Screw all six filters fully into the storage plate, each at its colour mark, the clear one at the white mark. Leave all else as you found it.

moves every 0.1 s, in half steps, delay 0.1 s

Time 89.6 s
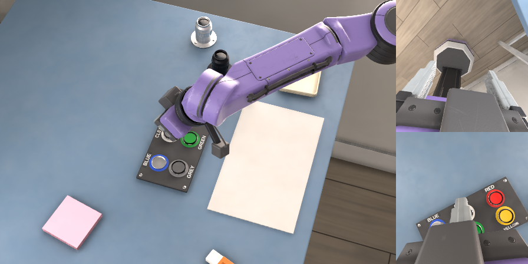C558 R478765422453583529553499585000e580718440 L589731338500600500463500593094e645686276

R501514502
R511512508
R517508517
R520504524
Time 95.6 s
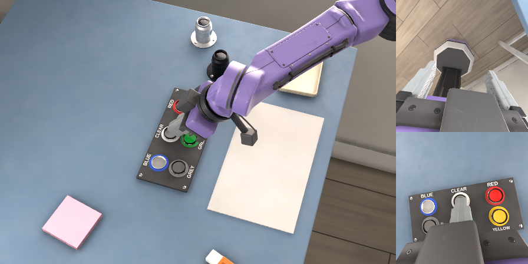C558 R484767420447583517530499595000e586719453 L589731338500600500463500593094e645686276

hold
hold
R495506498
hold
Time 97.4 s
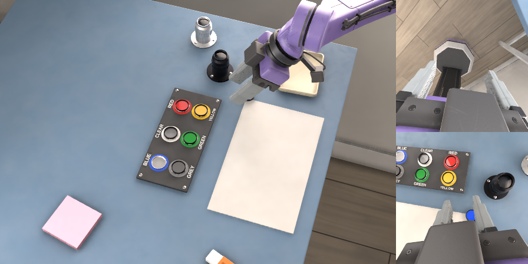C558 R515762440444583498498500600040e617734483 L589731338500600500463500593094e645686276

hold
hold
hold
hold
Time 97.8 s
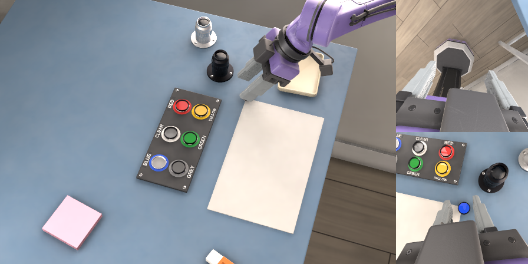C558 R519764443445583496493500600040e621737485 L589731338500600500463500593094e645686276

R498506501493500503500
R498512501483500506500
R499520503481500507500
R499522503483500506500
R501520502
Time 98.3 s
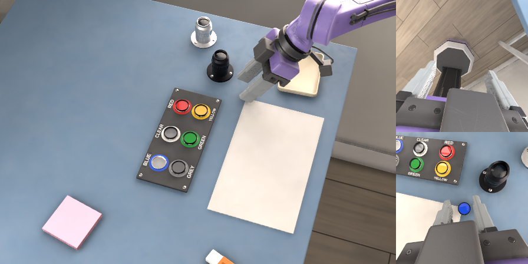C558 R518765443443582491493506600040e623739485 L589731338500600500463500593094e645686276

R500516500494500501500
hold
R500506500
hold
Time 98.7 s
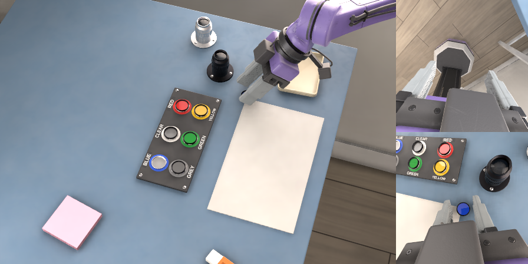C558 R518768443442580487493511599040e624740486 L589731338500600500463500593094e645686276

hold
hold
R500500500500500500482
hold
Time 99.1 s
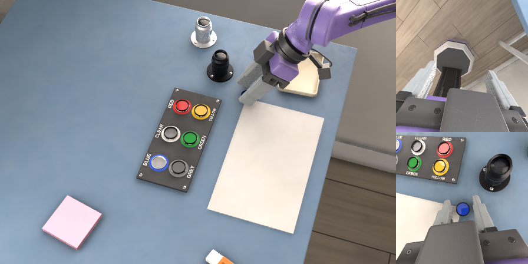C558 R518768443442580487493511599040e625740486 L589731338500600500463500593094e645686276

hold
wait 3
R494486492513498500500
R485474483523496502500
R464464461523490502500
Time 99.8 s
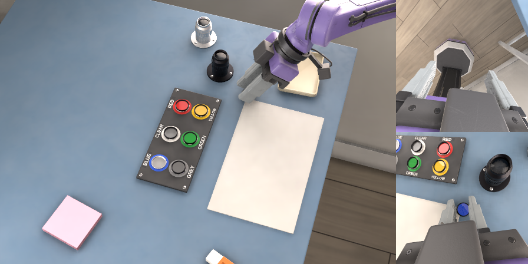C558 R518768443442581488493510599026e624740486 L589731338500600500463500593094e645686276

R442462441513484500500
R417468422506476499500
R402476409502470499500
R394484401502468499500e397436427
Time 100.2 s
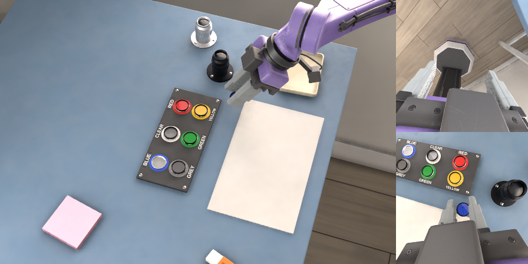C558 R510763435443581491486500599026e614732482 L589731338500600500463500593094e645686276

R393490398500466500500e399446415
R392498396499466498500e399462401
R392504396499466498500
R400510403500470500500
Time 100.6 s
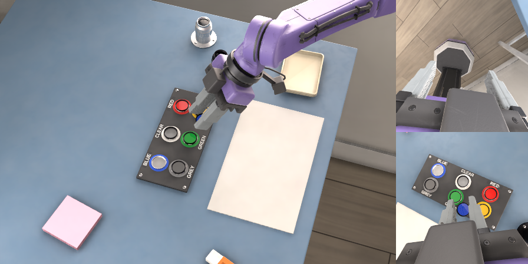C558 R493761420446583482468500595026e597722469 L589731338500600500463500593094e645686276

R412512415500474500500
R434516434501480502500
R454516453501486502500
R473512475
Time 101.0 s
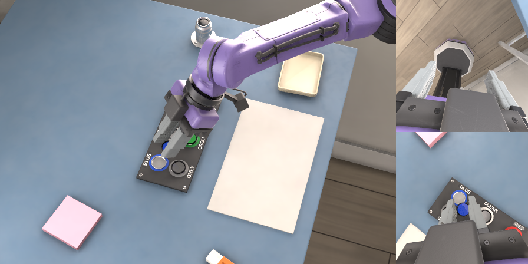C558 R479763406451583474454500589026e584720451 L589732338500600500463500593094e645686276

R486506489498496501500
hold
hold
hold
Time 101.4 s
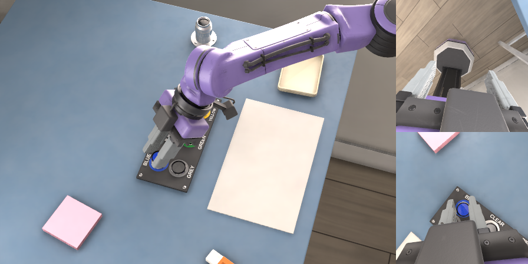C558 R475764402451583472451500587026e581721445 L589731338500600500463500593094e645686276

hold
R500506500
R500512500499500503500
R500516500
R503514501
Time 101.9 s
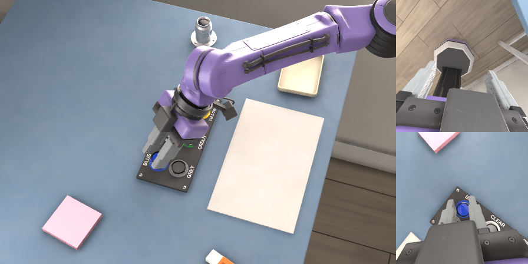C558 R475765402451583472451500587026e581721445 L589731338500600500463500593094e645686276

R502512499
hold
R500506500
hold
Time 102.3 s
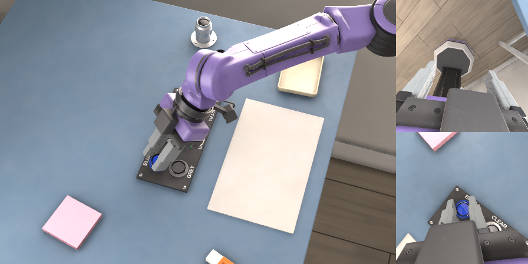C558 R475767402450582472451500587026e582722447 L589731338500600500463500593094e645686276

hold
R500504500
R500502500502500499510
R500502500502500499508
hold
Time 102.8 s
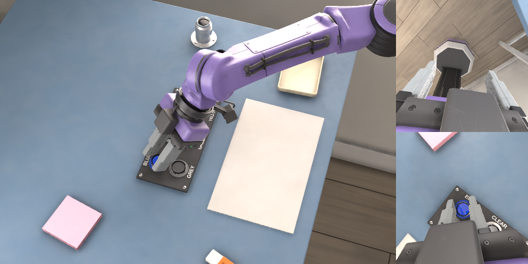C558 R475767402450582472450500587036e582722446 L589731338500600500463500593094e645686276

hold
hold
hold
R500498500501500497500
